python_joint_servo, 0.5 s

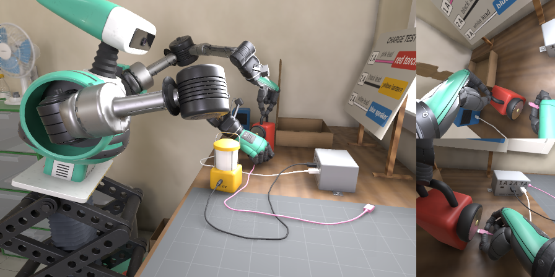R joints 122 17 -111 106 -129 75 -32, 588 50 4, 29 41 -87, 79 -62 -3, 2, tips 18 35 106, 19 57 108, 6 45 63, -10 42 56, -22 42 51. L joints 141 28 -109 95 78 -90 79, 615 117 156, -4 20 -98, -94 -33 -3, 0, tips 13 -39 124, 17 -53 124, 7 -44 70, -10 -41 63, -21 -39 57. Torso joints 105. Base. Camera 363 -823 351, 5 95 -29, 100 -6 -1
right.servo_j([2.130, 0.296, -1.945, 1.843, -2.252, 1.311, -0.550])
right.gripper.move(0.002)
right.move_thumb(0.018, 0.035, 0.106)
right.move_index(0.019, 0.057, 0.108)
right.move_middle(0.006, 0.045, 0.063)
right.move_ring(-0.010, 0.042, 0.056)
right.move_little(-0.022, 0.042, 0.051)
left.servo_j([2.460, 0.480, -1.897, 1.649, 1.353, -1.573, 1.371])
left.gripper.move(0.000)
left.move_thumb(0.013, -0.039, 0.124)
left.move_index(0.017, -0.053, 0.124)
left.move_middle(0.007, -0.044, 0.070)
left.move_ring(-0.010, -0.041, 0.063)
left.move_little(-0.021, -0.039, 0.057)
torso.move(0.105)
base.move(0.000, 0.000, 0.000)

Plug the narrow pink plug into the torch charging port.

right.servo_j([2.176, 0.358, -1.922, 1.921, -2.218, 1.339, -0.565])
right.gripper.move(0.000)
right.move_thumb(0.017, 0.039, 0.104)
right.move_index(0.019, 0.053, 0.106)
right.move_ring(-0.011, 0.042, 0.056)
left.servo_j([2.457, 0.480, -1.899, 1.649, 1.352, -1.570, 1.372])
left.move_thumb(0.015, -0.041, 0.123)
left.move_index(0.017, -0.053, 0.125)
left.move_middle(0.007, -0.044, 0.066)
left.move_ring(-0.010, -0.042, 0.060)
left.move_little(-0.021, -0.040, 0.054)
